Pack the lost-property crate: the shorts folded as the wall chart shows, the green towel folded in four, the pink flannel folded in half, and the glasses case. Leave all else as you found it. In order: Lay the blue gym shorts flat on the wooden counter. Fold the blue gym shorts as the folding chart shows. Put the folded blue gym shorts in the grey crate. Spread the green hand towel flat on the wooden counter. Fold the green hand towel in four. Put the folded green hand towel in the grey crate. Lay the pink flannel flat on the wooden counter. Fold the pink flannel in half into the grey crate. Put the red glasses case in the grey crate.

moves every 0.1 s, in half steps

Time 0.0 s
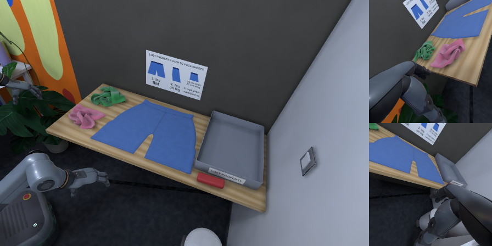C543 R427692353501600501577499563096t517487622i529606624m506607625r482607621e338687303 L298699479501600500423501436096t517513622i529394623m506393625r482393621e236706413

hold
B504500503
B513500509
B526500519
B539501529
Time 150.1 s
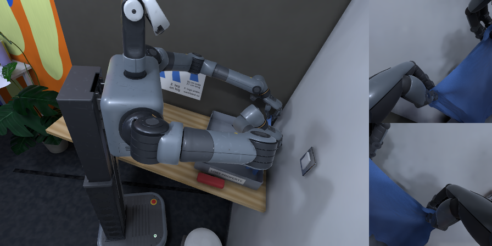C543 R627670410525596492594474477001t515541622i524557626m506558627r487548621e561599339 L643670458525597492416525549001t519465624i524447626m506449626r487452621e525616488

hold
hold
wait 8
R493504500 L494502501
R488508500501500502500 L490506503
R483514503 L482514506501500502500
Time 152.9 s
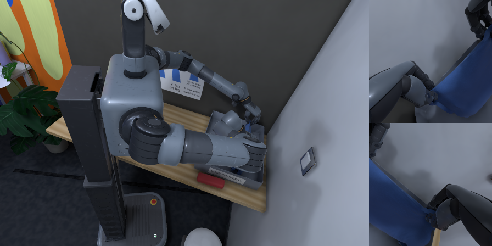C543 R604691417514599495596485476001t515540622i524557626m506558627r487548621e559610343 L620691465515599495415515550001t519465624i524447626m506449626r487452621e510621500

R472526507501500506500 L472528512501500506500
R471528506501500506500e497510506 L474526511501500506500
R471528506 L471526510
R470526508500498504500 L471528510503500505500
R470526508501498506500 L472528512501500506500
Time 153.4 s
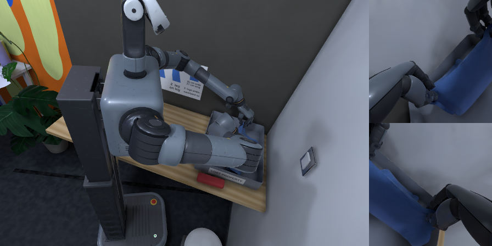C543 R597698420510599497597489476001t515540622i524557626m506558627r487548621e558614345 L613698468510599497414510550001t519465624i524447626m506449626r487452621e507622502

R469528507501500506500 L472526512501500506500
R469528507501500506500t507534481 L473526509503500505500
R471528506501500506500 L473526509503500505500
R471528506502500508500 L472528512502500508500
R469528507502500508500 L472528512502500508500
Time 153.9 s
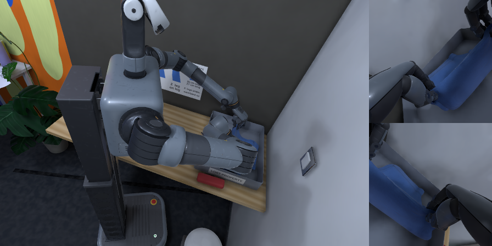C543 R589705422505600499597495476001t515540622i524557626m506558627r487548621e556619347 L605706470505600499414505550001t519465624i524447626m506449626r487452621e503623503

R469526507502500508500e495512508 L472526512502500508500
R469528507502500508500e495510508 L471526510502500508500
R471526506502498508500 L472526512502500508500
R469528507502498508500 L472526512502500508500
R471526506501500506500 L472526512504498507500
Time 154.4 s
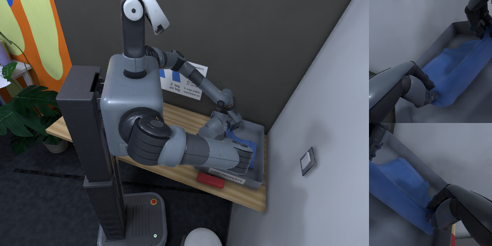C543 R581712425498600501597502476001t515540622i524557626m506558627r487548621e554623348 L598713473498600500414499550001t519465624i524447626m506449626r487452621e501624504

R471528506501500506500 L472528512504500507500
R469528507502500508500 L470528513501500506500e496496505
R469526507502500508500 L472526512501500506500e498498504
R474524506501500509500 L476522510502500508500
R475522505 L478520510
